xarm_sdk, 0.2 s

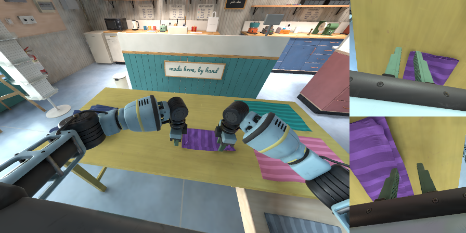R 519 -159 882, -1 1 -100, -100 -1 1, 35. L 512 53 881, 0 -1 -100, 100 2 0, 24. Base. Head 9 43. Camera 170 13 1369, 72 11 -68, 15 -99 0
right.set_servo_cartesian([518.9, -158.5, 881.7, 179.7, 0.4, -89.2])
right.set_gripper_position(268)
left.set_servo_cartesian([512.0, 53.0, 881.4, -180.0, 0.3, 91.2])
left.set_gripper_position(188)
base.move(0.0, 0.0, 0.0)
head.move(8.5, 42.9)

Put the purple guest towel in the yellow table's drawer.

right.set_servo_cartesian([541.0, -170.6, 878.1, 179.6, 0.4, -89.4])
left.set_servo_cartesian([531.9, 39.5, 877.3, -180.1, 1.3, 90.7])
left.set_gripper_position(152)
base.move(0.1, 0.0, 0.0)
